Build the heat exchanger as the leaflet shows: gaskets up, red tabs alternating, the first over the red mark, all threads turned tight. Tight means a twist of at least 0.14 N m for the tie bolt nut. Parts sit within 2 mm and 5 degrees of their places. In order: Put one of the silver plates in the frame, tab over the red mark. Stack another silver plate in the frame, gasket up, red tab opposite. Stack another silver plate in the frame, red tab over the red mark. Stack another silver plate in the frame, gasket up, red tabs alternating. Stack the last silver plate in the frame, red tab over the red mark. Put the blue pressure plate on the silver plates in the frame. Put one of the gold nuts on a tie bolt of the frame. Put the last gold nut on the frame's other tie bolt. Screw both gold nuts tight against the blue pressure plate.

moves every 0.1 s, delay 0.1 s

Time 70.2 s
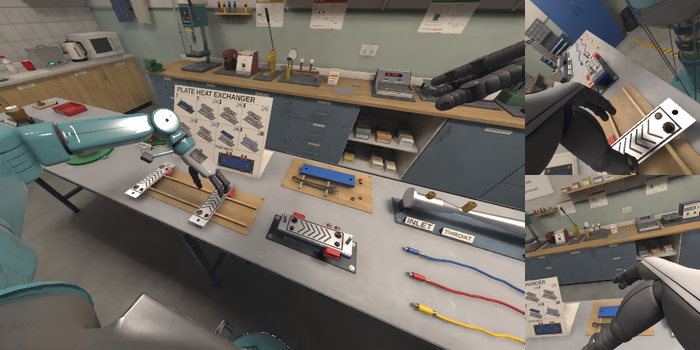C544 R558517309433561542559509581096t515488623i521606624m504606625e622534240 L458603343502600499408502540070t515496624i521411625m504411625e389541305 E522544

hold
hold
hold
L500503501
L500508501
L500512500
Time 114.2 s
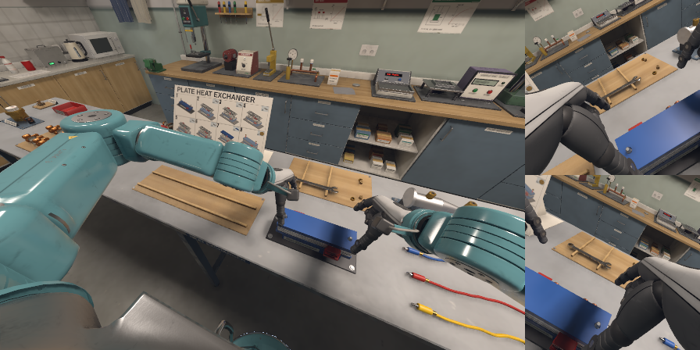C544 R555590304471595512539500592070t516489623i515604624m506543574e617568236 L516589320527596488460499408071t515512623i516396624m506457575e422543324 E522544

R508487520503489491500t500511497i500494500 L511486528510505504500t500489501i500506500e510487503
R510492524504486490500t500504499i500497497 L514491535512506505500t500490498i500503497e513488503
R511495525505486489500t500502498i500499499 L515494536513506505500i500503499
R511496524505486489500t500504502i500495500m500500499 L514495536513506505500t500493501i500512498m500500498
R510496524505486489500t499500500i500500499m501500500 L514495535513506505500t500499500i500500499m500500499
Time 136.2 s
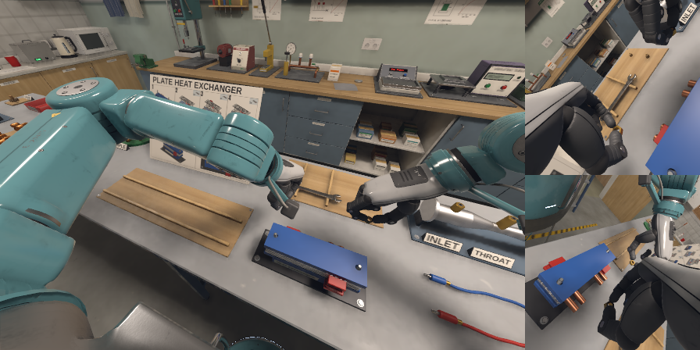C544 R551575297500600502402500521002t517534606i518557608m506545564e618550243 L512579313500600500434500425002t518466607i518443608m506456567e428531324 E522544

R500510499
R500504500
hold
hold
B495500500
B483500499
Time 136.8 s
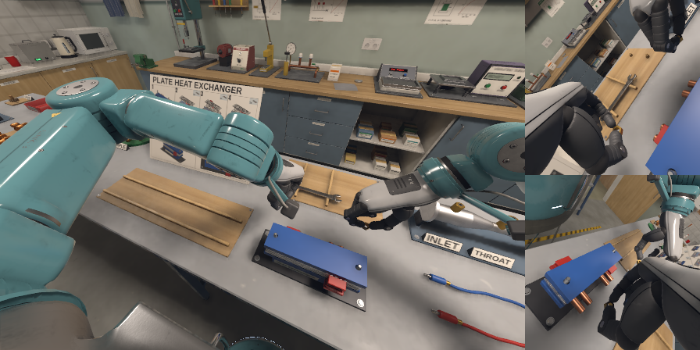C544 R551579297500600500402500519002t517534606i518557608m506545564e618552243 L512579313500600500434500425002t518466607i518443608m506456567e428531324 E522544

B469500498
L499498497 B461500498
B463500499
B476500499
hold
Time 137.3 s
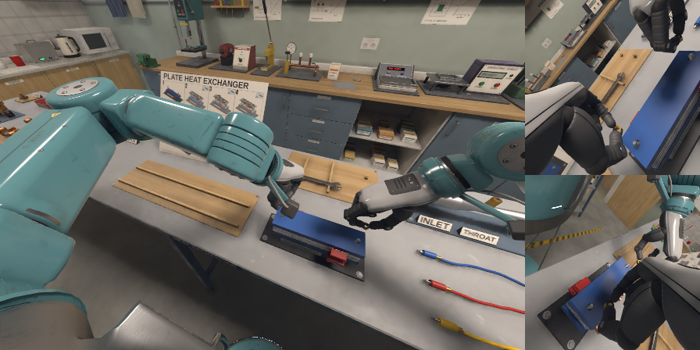C544 R551578297500600500402500519002t517534606i518557608m506545564e618552243 L512578313500600500434500425002t518466607i518443608m506456567e428531325 E522544

hold
hold
hold
hold
hold
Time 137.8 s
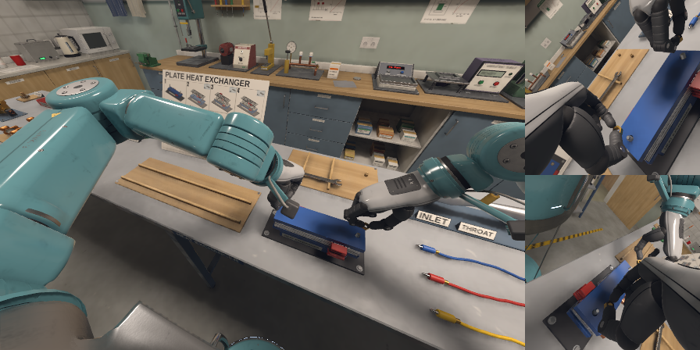C544 R551579297500600500402500519002t517534606i518557608m506545564e618552242 L512579313500600500434500425002t518466607i518443608m506456567e428531324 E522544

hold
hold
R500509499500499500500 L499504500498494498500
R499518499 L498509501496489497500
R499515499500499500500 L498512501494486497500
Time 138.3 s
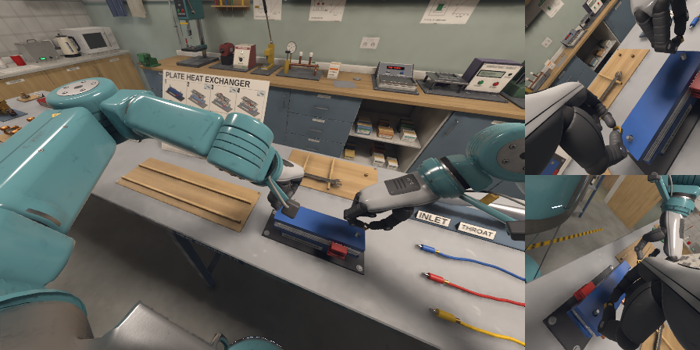C544 R551580297500600500402500519002t517534606i518557608m506545564e618552243 L512579313501600499436500423002t518466607i518443608m506456567e428532324 E522544

L498511501495487497500
L499506500497492497500
Rt500503499i501495497
L500500500
hold
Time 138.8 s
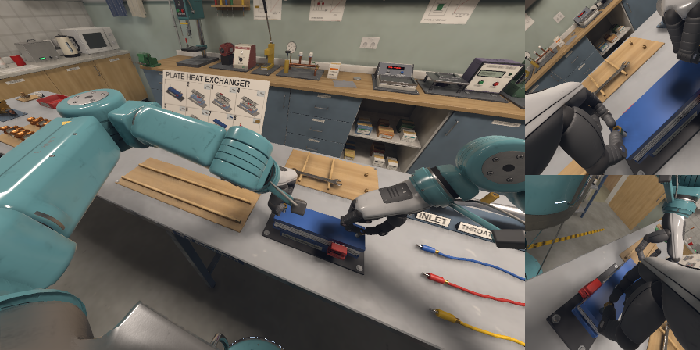C544 R550584296500600500402500518002t517534606i518557608m506545564e618554242 L511583313506600492450497413002t518466607i518443608m506456567e428535324 E522544

R500500500500501500500
R501502501498504499500 L500502500
R501504501496507498500 L500503501500500501500
R500506501 L500505501
R500507501499503500500 L500506500500501500500
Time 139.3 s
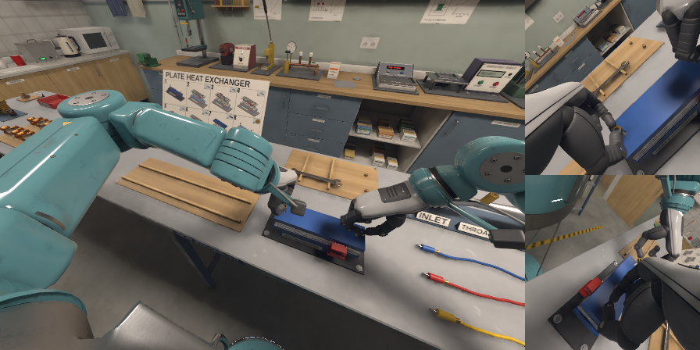C544 R551584296501600497403502523002t517533607i519557608m506545564e618554242 L511584313506600492450496413002t518466607i518443608m506456567e428536325 E522544

R500505500501508500500 L500505499501507500500
R500502500501515500500 L501503499502515501500
R502502500501519500500 L501502499503519501500
R502502500501520500500 L501501499503519501500
R502502500502519500500 L501501499503519501500e490496497
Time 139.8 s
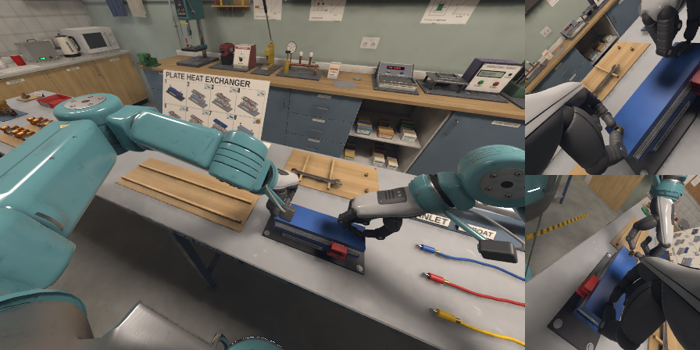C544 R551586297501600498409502541002t517534607i518557608m506545564e619555239 L512586313504600494436498423002t517466606i518443609m506456567e425537324 E522544

R502502500502519500500 L502502499503519502500
R502502500501519501500 L502502499503519502500
R502502500501518501500 L502502499503518501500t500497499i501504498
R501502500501512500500 L501502499502511500500i501505498
L501502499500504500500t500496498m500500499
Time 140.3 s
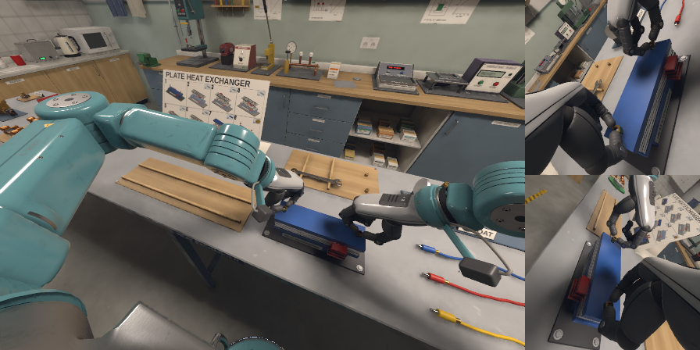C544 R551586297500600500428500570002t517534607i518557608m506545564e622554234 L512586313500600500414500449002t517466607i518443608m506456567e420536323 E522544

Lm500500498
hold
R501502500500501500500t501505497 L500502499500501500500t501495497i501506497
R501502500499508500500t501507496i501493497e501497499 L500502499500507500500t501492496i501508496m500500499
R502502499499517500500i501492497m500500499 L501502499500516501500m500500498
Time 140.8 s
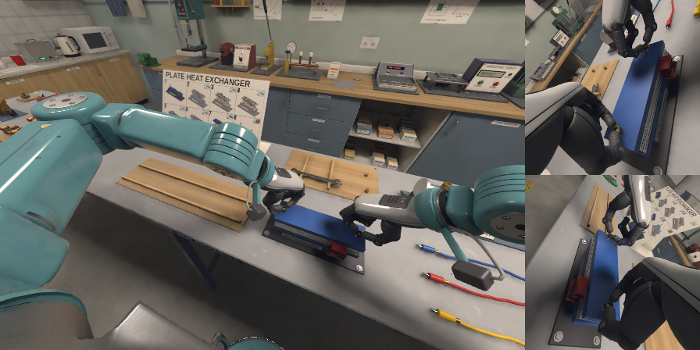C544 R551586297500600501432499573002t517534607i518557608m506545564e622555234 L512586313500600500412500453002t517466607i519443608m507456565e419536322 E522544

R502502499500531500500 L501502499500529501500
R502502499500543500500 L501502499499540500500m500499498
R501502499500549500500 L501502499499544500500
R501502499500551500500 L500502499500545500500
R501502498500552500500e473500542 L500502499500547500500
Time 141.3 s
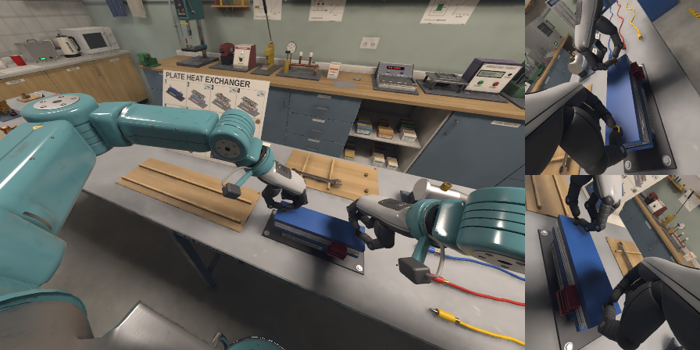C544 R551587297500600500484500599002t517534606i518557608m506545563e619556239 L513586313500600500400500506002t517466607i518443608m507455563e417536322 E522544

R500502498499554500500e471483546 L500502499499549500500
R500501499500541500500e476478536 L500502498500550500500
R500501499500520499500 L499502498500551500500
L499502498500551501500
L499502499500551501500e546502503
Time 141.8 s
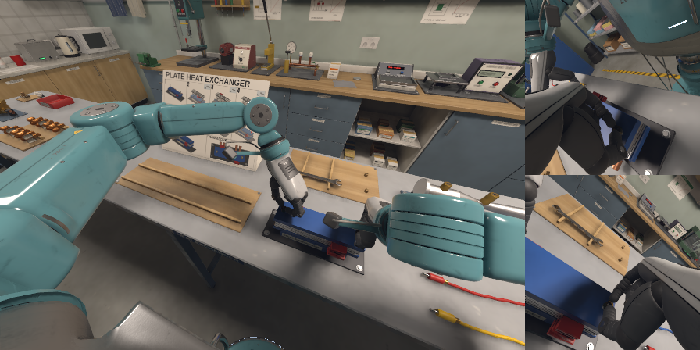C544 R551586296500600501555499584002t517534606i518557608m506545563e608550257 L513586312500600501441500581002t517466607i518443608m507455563e431541325 E522544

L498502499500550500500
L498502499500550500500
L498502500500551501500e543491496
L498501500500551501500e540474494
L498501500501538501500e527473494
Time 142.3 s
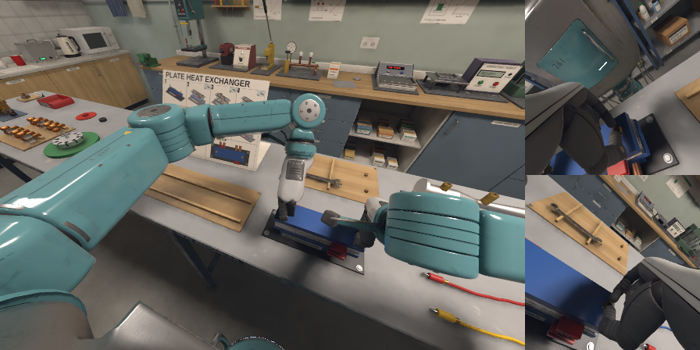C544 R551586296500600500555500583002t517534606i518557608m506545563e607550257 L513586312501600500527500596002t517466607i518443608m507455563e454540325 E522544

L499501501501518501500
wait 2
L500500500500500500500
hold
Rt501507497i502492495
hold
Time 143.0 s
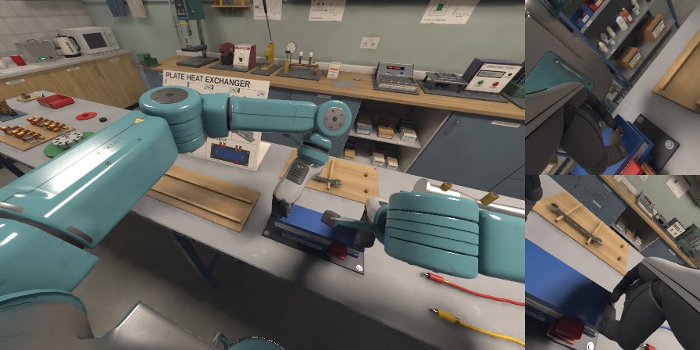C544 R552587296500600500555500583002t517534606i518557608m506545563e607550257 L513586311500600500558500581002t517466607i518443608m507455563e461534323 E522544

Rt501506497i501493496 Lt501493497i501507497
R500501500500499500500t500502499i500497499 L500501501500498500500t500497499i500503499
R500501501500496500500t500499500i499500500e504494497 L500501502500496500500t500501500i500499500e498494500
R500501501500484500500i500501500e513491488 L500502502500485500500e491490501
R500501501500471500500t500498500i500503500 L500502502500471501500t500503500i499498500
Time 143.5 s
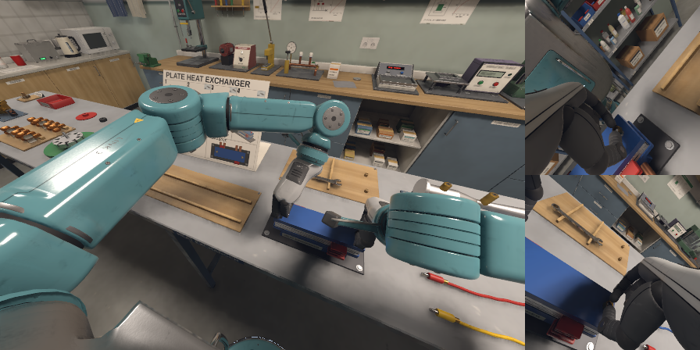C544 R552587296500600500554500584002t518534606i518557608m506545563e608549256 L513586312500600500557500582002t517466607i518443608m507455563e461533324 E522544

R500501501500460500500t500497500i500503500 L500501502500459500500t500503500i500497500
R500501501500453500500t500495501i500504500 L501500501500452500500t500504500i499496500
R500500501500450500500t500496500e524493460 L501499501500449500500t500501500
R500499501500449500500t500500499i499503500m500499505 L500500501500448500500i499497500m500500501
R499499501500450501500t500502500m500500506 L499500502500449500500i500498499m500501505e453493497
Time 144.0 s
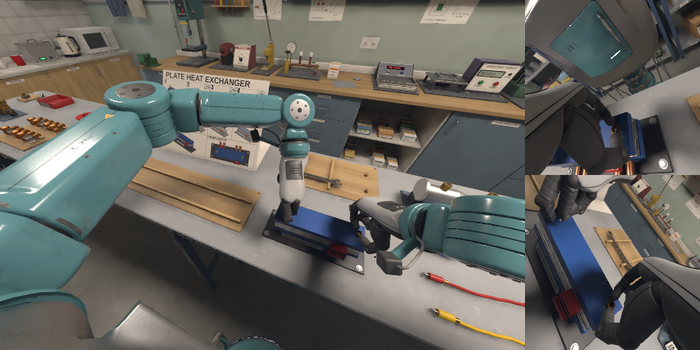C544 R551587297501600500485501599009t518529607i518562608m506545563e620547240 L513587312500600500487500599009t517470607i518438609m507455563e445533326 E522544

R499499501500451501500m500500506 L499500502500450500500t501500500i500499499m500501506
R500499501500451501500m500500506 L500500502500449500500m500500506
R500499501500450501500t500501500m500499505 L500500501500449500500m500500506e465478490
R499500501500454501500 L500499500499454499500m500501505
R499500500500461500500m500500502 L500499500499461499500m500501504
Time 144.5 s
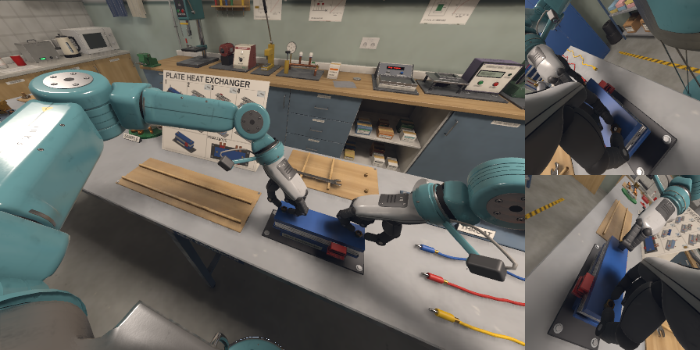C544 R551587297500600500413501550008t518530607i518564608m506544572e622545236 L513587313499600501413498549009t518470607i518437608m507455570e424526323 E522544

R499500499500466500500 L500500500500465499500
R499500499500466500500 L499500500500466500500e499484495
R499500500501466500500e491503514 L499500500500466500500e498504500
R499500500501466499500e492499512 L499500501500465500500m500500501e499521505
R499501500500461499500 L500500501500459500500e509524508
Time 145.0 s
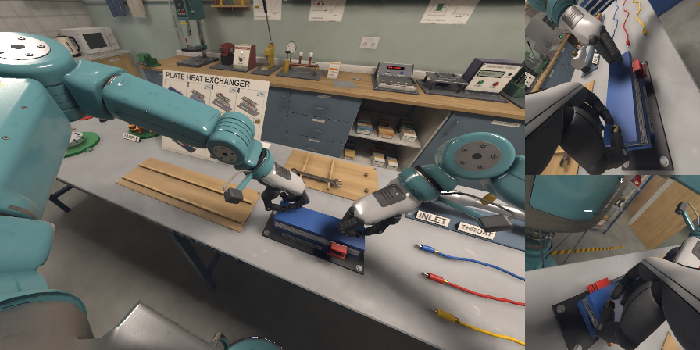C544 R551587297499600500401499486008t518531607i518564608m506543574e616548247 L512587313499600500401499486008t518470607i518436608m507457574e419518320 E522544

R499501500499454499500 L500500501500452500500
R499500500500450499500e469494534 L500500501500448499500
R500500499500450499500e471487530 L500500500501448500500
R500500499500464499500e479485520 L500500500501463500500
R500500500500484500500 L500499500501483500500
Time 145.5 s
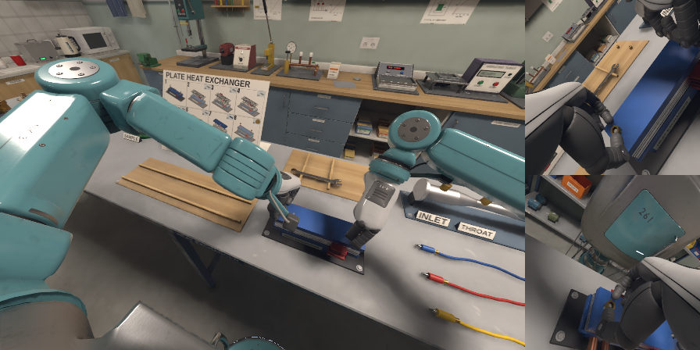C544 R550587296500600500442500418008t518531607i518564608m506543574e602545263 L512587313500600499445499417008t518470607i518436608m507457574e433524324 E522544

hold
hold
R500500500t500501500i500498500 L500501499t500499500i500501500
R499500500500502500500t500505500i501494500 L500501498500501500500t500495500i501505500
L500501499500502500500
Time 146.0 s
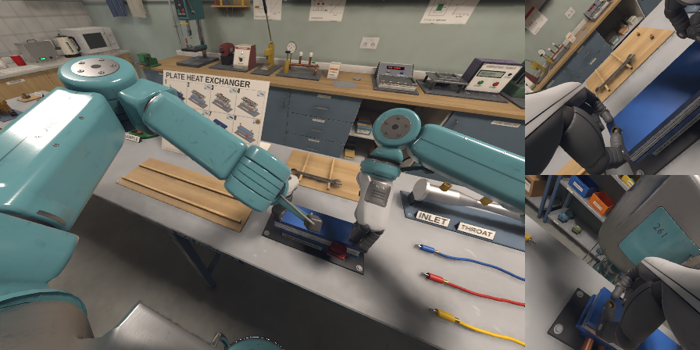C544 R550587296500600500455500411007t518531607i518563608m506543574e600543265 L512587313500600500458500409008t518470607i518436608m507457574e438524324 E522544

R500500500500502500500i501494499 L500500500500503500500i501505500
R500500500500506500500t500498499i501494499 L500500500500506500500t500502500i500505500
R500501500500512500500t500499498i500498498 L500500500500511500500i500505500
R500501501500523500500t500502498i500497498m500500498 L501501500499523500500t500501499i500501499
R501500501500534500500m500500497e522500481 L501501500499534501500t501497498i501503497m500500498
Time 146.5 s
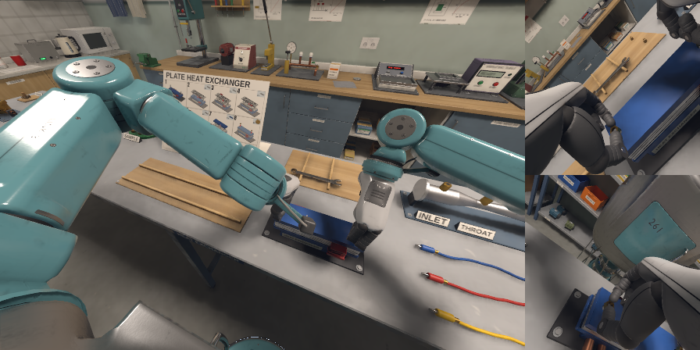C544 R550587296500600500446500416002t518533606i519557608m506544574e601543264 L512587313500600501449501414003t518467607i518442609m507457574e435524324 E522544

R501500502500545500500t501504499i501495498 L500501500500543500500i501503497m500500497e464501492
R501500502500552500500i501494497m500500497 L501500500500547500500t500495498i501505498
R501500501500551500500t500504498i501493497m500500497 L501500500499546500500m500500497e478495493
R502500501500547501500t500505498m500500497e525496465 L500500500499542499500t500495498i501506498m500500497
R502500501500544501500t500506497i501492496m500500497 L501500500500539499500t500494497i501507497m500500497
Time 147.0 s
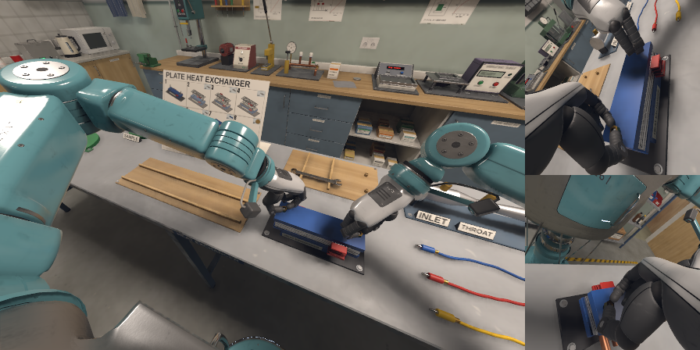C544 R550587297501600500402501479002t518534606i518558608m507544570e615543249 L512587313499600500404499471002t518466606i519442608m507457571e420523321 E522544

R502500500501542500500i502492496m500500497 L501500501501538499500t500493497i501508496m500500497e501513503
R502501500501542500500m500500497 L501500501500537500500m500500497e505527506
R502501500500543500500m500500497 L501500501500538500500
R502501500500544501500 L501501500500540500500m500500497
R502501499500545501500m500501498 L501501500500542500500
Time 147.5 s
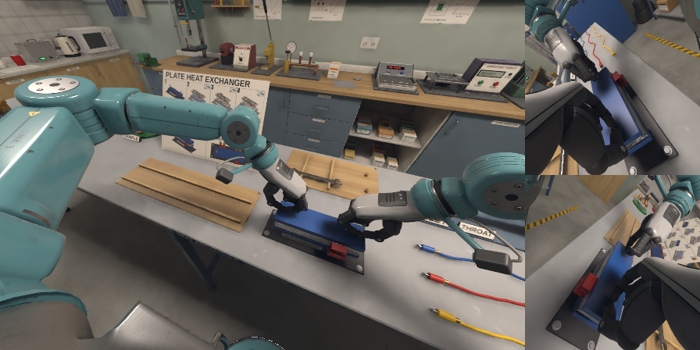C544 R551587297501600500415501553001t517534606i519558609m507544565e623539236 L513587313500600500407500538002t518466607i518443608m507456567e421531322 E522544

R502501499500547500500 L500501500500543500500
R502501499500549500500 L500501500500544500500m500499498e536508506
R501501499500552500500 L500501500500547500500
R501501499500555500500 L500501500501549500500
R501501499501556500500 L500501500501551500500e547498500
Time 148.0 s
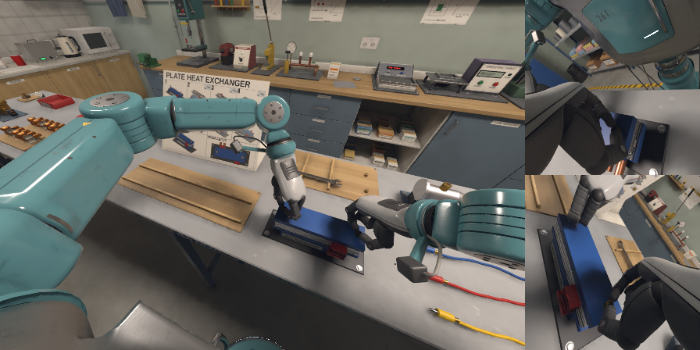C544 R551587297500600499485501599002t518534606i519558609m507545563e621538240 L513587312500600500461500592002t518466606i518443608m507456563e437537326 E522544

R500501499501554500500e465496547 L500501500501551501500e547492497
R500501499501537499500 L500501500501551501500
Re487494514 L500501500500549501500e539489493
L500500500501533501500
L500500500501514501500
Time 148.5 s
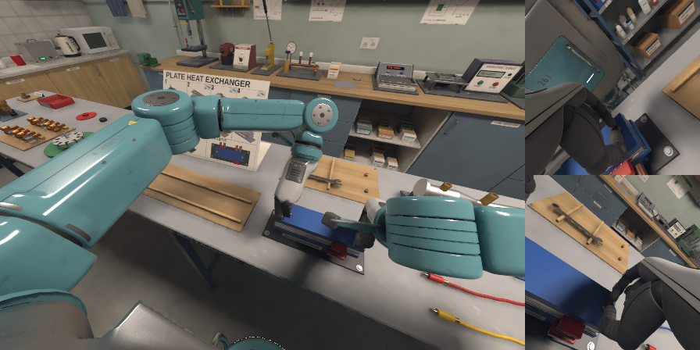C544 R552587296500600501555499584002t517534606i519558609m507545563e609537257 L513587312501600499548500588002t518466606i518443608m507455563e459534324 E522544

hold
hold
R501501501500499500500t501504498i500493496 L500500501501499500500t500494497i501506497
R501501501500495500500t500502499i500497498e503493496 L501500501500495500500t500498499i501503499
R501501501500484500500t500499500i500501500e512492486 L501500501500483501500t500501500i500499500e491498502
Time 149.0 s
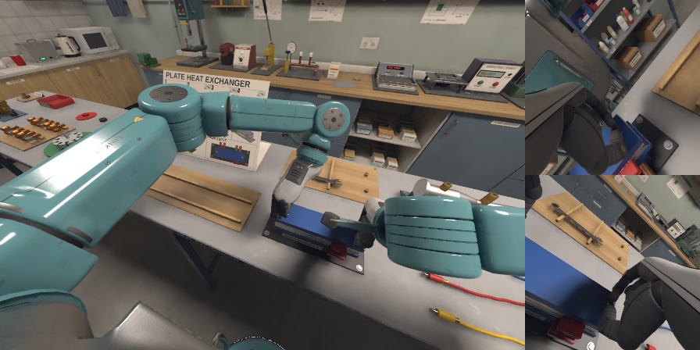C544 R551587296500600500554499584002t517534606i519558609m507545563e609537257 L512587312500600500558500582002t518466607i518443608m507455563e461533324 E522544

R501501501499470500500 L501501501500470501500t500502500
R501501501499457500500t500497500i501502500 L501501501501457500500t500503500i499498500e467499506
R500500501500449500500t500497501i500503500 L500501502500449500500t500503500i499497500
R499499501501447500500t500496501i500504500e523499459 L500499502500447500500t500503500i499496500e453498503
R499500501500449500500t500498500 L500500501500449500500t500501500
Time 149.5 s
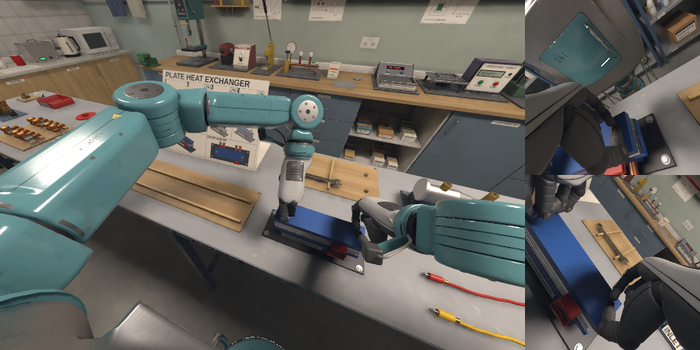C544 R551587296501600499499501600006t517532606i519560609m507545563e619535243 L513587312500600501502499600006t518469606i518440608m507455563e448533325 E522544

R500500501500452501500t500500499i500503500m500499502 L500500501500451500500i500497499m500500502e457493497
R500499501500454501500t500501500i499501500m500499506 L499500501499453500500i500499500m500501506
R500499502501455501500 L499499501499455499500m500502507e463485492
R499499501501456501500i499500499m500500506 L500500501500456499500m500501507
R498500500500457500500m500500506e492505517 L500500501500456500500m500500505e479470491
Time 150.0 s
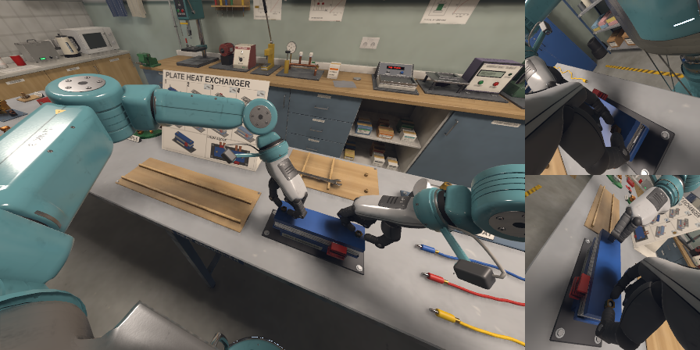C544 R551587297501600500423501564008t517530606i519563609m507544568e623534234 L513587313499600500424499565008t518470606i518437608m507457568e427529324 E522544

R498500500500459500500 L500500500500459500500m500499504
R498500500500463500500 L499499500500463500500
R499500499500466500500 L499500499499467500500e498482494
R499500499500467500500 L500500499499467500500e497502500
R499501500500464500500e491502513 L499501500500463500500e498519505
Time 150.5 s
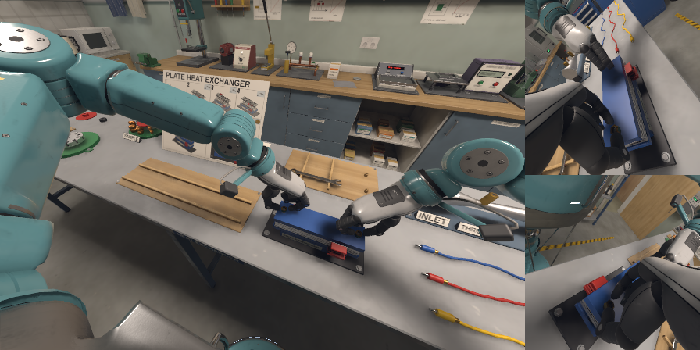C544 R550587297500600500400500499008t518531607i518563608m507543574e618538245 L512587313499600500400499501008t518470606i518437608m507456574e421514319 E522544

R499500500500461499500 L500500501501459500500e505529509
R499500499500456499500 L500500501501455499500e515528511
R500500499500450499500 L500500501501449499500
R500501499500457500500 L500499501501455499500
R500500500500476500500 L500499500501475500500
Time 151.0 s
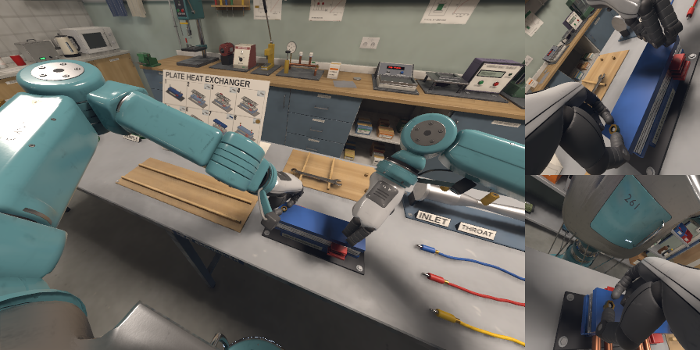C544 R550587296500600500428500431008t518531607i518563608m507544574e606539259 L512587312499600500428499431008t518470606i518437608m507456574e427525323 E522544

R500500500 L500499500500492500500
L500500500
hold
Rt500505500i500495500 Lt500495500i501505500
R500500500500501499500 L500500500500501501500
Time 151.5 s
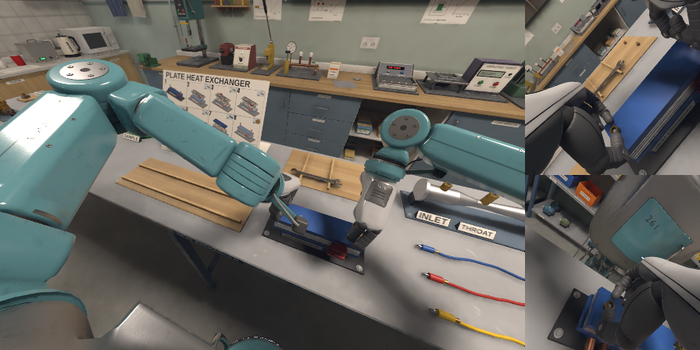C544 R550587296500600500444500417008t518531607i518563608m507544574e602540263 L512587313500600500445500417008t518470606i518437608m507456574e433525324 E522544

R500500500500502500500i500495500 L500500500500502500500i501506500
R500500500500502500500t500498500i500495500 L500500500500502500500t499499500i500506500
R500501500500504500500i500499500 L500501501500503500500t500502499i500501499
R500501500500507500500t500501498i500498498 L500501501500507500500t500500499i500503498
R500501501500516500500t501503498i501497498m500500497e510498491 L500501500500516500500t501496497i501504496m500500497e484499497
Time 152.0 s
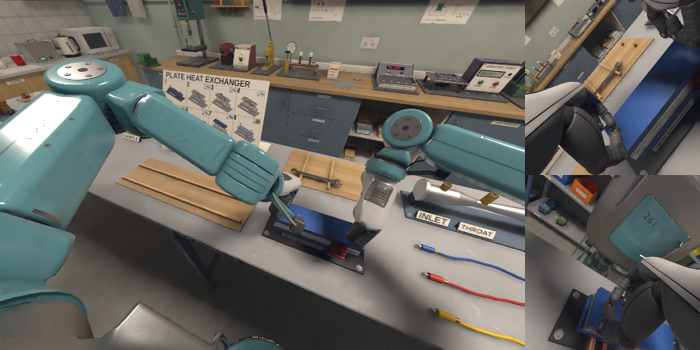C544 R550587296500600500440500420004t517532607i518558608m507544574e603540263 L512587313500600500441500419003t518467606i518442608m507456574e432525324 E522544

R500500501500527500500t501505498i501495498 L500500500500528500500t500493497i501506497
R501500501500536500500m500500497 L500500500499537500500t500494497m500500497
R501500500500541500500t500504498i501494497m500500497e526499472 L500501500499541500500t500493497i501507497m500500497e474496491
R501501500500543500500t500505498m500500497 L500501500500543500500m500500497
R501501500500541501500t500506497i501493496m500500497 L500500500500541500500m500500497
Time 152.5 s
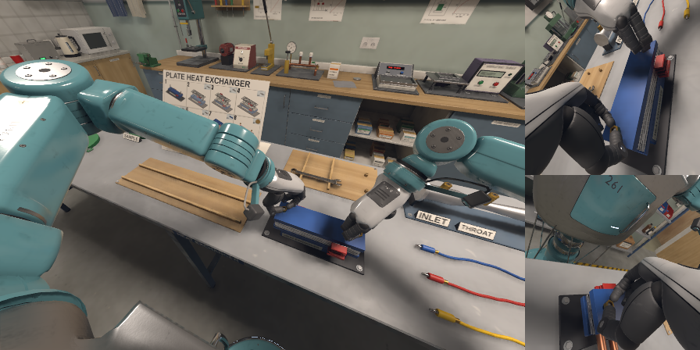C544 R550587297501600500406501466002t518534606i518558608m507544570e612539254 L512587313499600500406499465002t518466606i518442608m507456570e421524321 E522544

R501501500500538501500m500500497e518493473 L501500500499539500500m500500497
R501501500500538500500m500500497 L501500500500538499500
R501501500500540500500m500500497 L501500500500541499500m500500497e508532507
R502501500500543500500m500500497 L501500500500544500500e515540509
R502501500500544500500 L500501500499545500500m500500497
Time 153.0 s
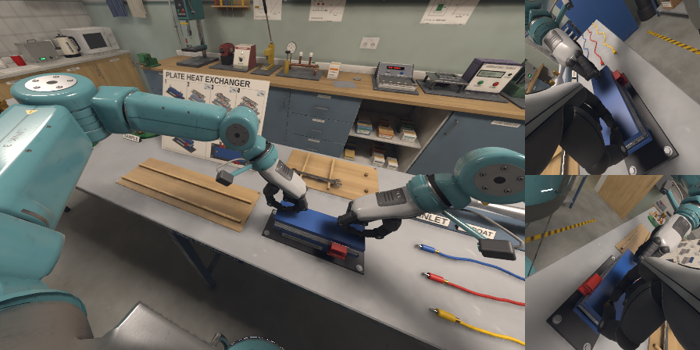C544 R551587297501600500407501537002t518534606i518558608m507544565e621535240 L513587313500600501407500537002t518466607i518443608m507456566e419529322 E522544

R501501499500543500500 L500500500499545500500
R501501499500543500500m500501499e503500495 L500500500499545500500
R501501499500544500500 L500500500500546500500t500493496m500499499
R501501499501546500500 L500500500500547501500e544502503
R501501499501549500500 L500501499500550501500e548496501
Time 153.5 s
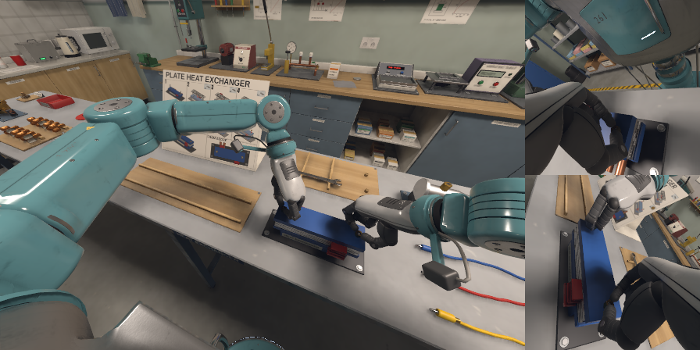C544 R551587297501600499461501592002t518534606i518558608m507545563e623532235 L513587312501600500463500593002t518466607i518442608m507456563e435539326 E522544

R501501499500552500500 L500500499500553501500
R500501499500554500500e470498546 L499500500500555500500e547494495
R500501499500553500500 L500500500500554500500e543482492
R500500500501537499500 L500500500500537501500e529481493
R500500500500516499500 L500500500500516501500
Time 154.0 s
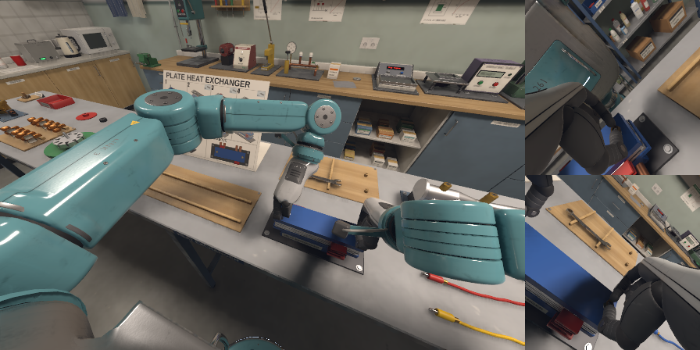C544 R552587296499600500549500587002t518534606i518558608m507545563e612532254 L513587312501600500552500585002t518466606i518442608m507455563e458535324 E522544

hold
hold
R500500501500498499500t500503499i501495498 L500500500501499501500t500496498i501505498
R500500501500495499500t500501500i500499500 L500500500501495501500t500499500i500501500
R500500501500484500500t500499500i500501500 L501500501500484500500t500501500i500499500
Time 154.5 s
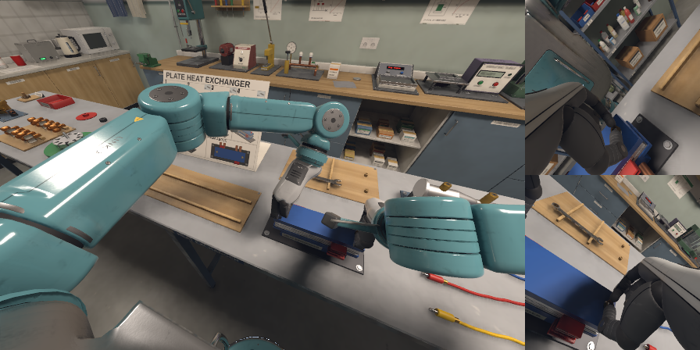C544 R552587296500600500554500584002t518534606i518558608m507545563e609532257 L512587312500600500557500582002t518466606i518442608m507455563e461533324 E522544

R500501501500471500500t500498500i500502500 L501500501500471500500t500502500i500498500e479499504
R501501501499460500500t500497500i500503500 L501501501500458500500t500503500i500497500
R500500501500453500500t500497500i500503500 L501500501500451500500t500504500
R499500501500451500500i499504500m500499503e523500461 L500500501500448500500t500502500i499497500e456499504
R499500501500451500500m500500506 L500500501500448500500
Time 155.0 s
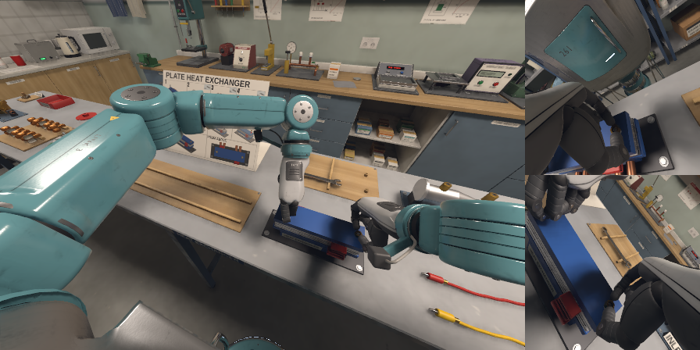C544 R551588297501600500493500600007t518531606i518561608m507545563e619533244 L513587312500600501494499600007t518469606i518439608m507455563e449534325 E522544

R500499501500453501500m500500506 L500500501499451500500i500498499m500501504e455492497
R500499501500456501500m500500506 L499500501499453500500m500501506
R499500501500457501500m500500505 L500499501500454500500m499500507
R498501500500457500500m499499505 L500500501500454499500m499500506e469482491
R499500500501458500500 L500500500500457499500m500500506e477473490
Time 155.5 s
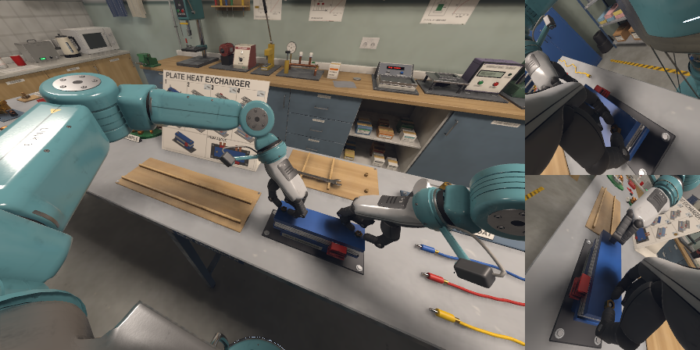C544 R551587297500600499422500563008t518530606i518564608m507544572e623532234 L513587313499600501419499559008t518470606i518437607m506456569e427529324 E522544

R499500500500462500500 L499499500500461500500
R499500499500466500500 L500499500500465500500m500500502e495469491
R499500499500468500500 L500500500499466500500m500500501e499480494
R499500499500468500500 L499501499499466500500e496502500
R499500500500468500500e492503514 L499501500500466500500e496520504
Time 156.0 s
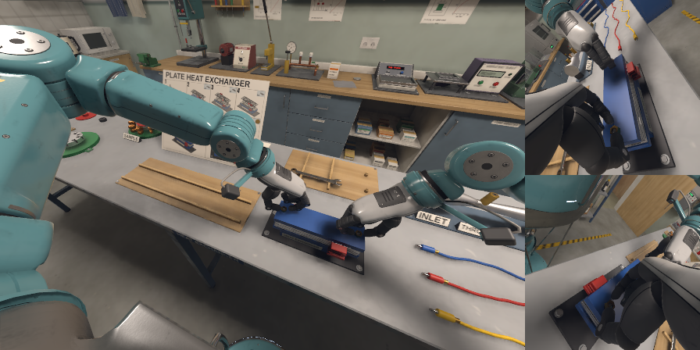C544 R550587297500600500400500504008t518530606i518564608m506543574e619537243 L512587312499600500400499496008t518470606i518437607m506456574e421515319 E522544

R499501500500472500500 L499500501501463500500e503524507
R500501501500483499500 L500499501501456500500
R500500500 L501499501500450499500
L500500500500448499500e544498508
L500500500501453500500
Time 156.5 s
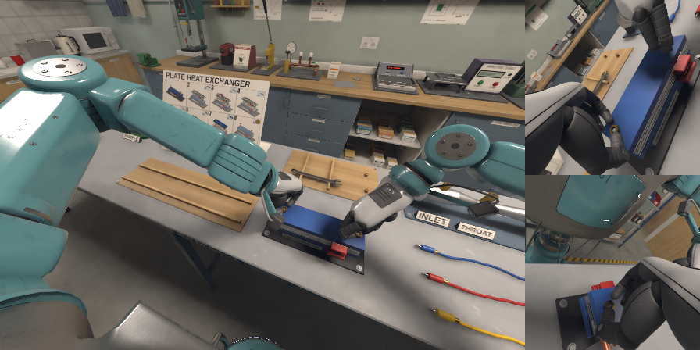C544 R550588297500600500404500471008t518530606i518564608m506543574e614538251 L512587313500600499431499427008t518470606i518437607m506456574e426523323 E522544

L500499500501472500500
hold
L499501500500499501500
hold
hold
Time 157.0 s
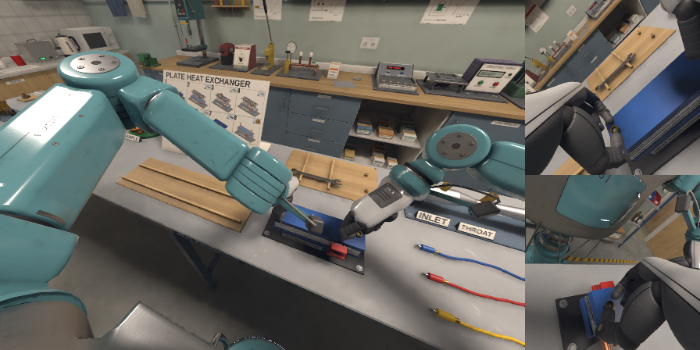C544 R550587297500600500404500471008t518530606i518564608m506543574e614538250 L512587313500600500460500409008t518470606i518437607m506456574e439522324 E522544

R500500500500501500500t500503501i501495500 L500500500t500496500i500503500
R500500500t500505501 L500500500500501500500t500495500i500505500
R501500501500502500500i501494499 L500500500500502500500
R501500501500503500500t500503500i500494500 L500500500500503500500i501505500
R500500500500506500500t500497500i500497500 L500500501500506500500t500503500i501505500
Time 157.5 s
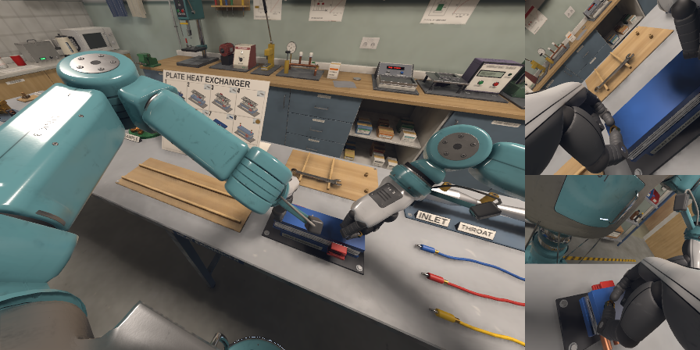C544 R550587297500600500404500474002t518534607i518559608m506543574e615538250 L512587313500600500458500409002t518466607i518441608m507456574e438522324 E522544

R500500500500511500500t500499498i500498498 L500500501500511500500t500502499i500501499
R501501501500522500500t501502497i501497497m500500497 L500501500500523500500t500498498i500502498m500500499e477500497
R501501501500534500500 L501501499499534500500i500502498m500500497
R502500500500543500500t500503499i501496498m501500497 L501500500499540500500
R502500500500547500500t500503499i501495498m501500497e514484473 L501500500500542500500t500497499i500504499m500500497
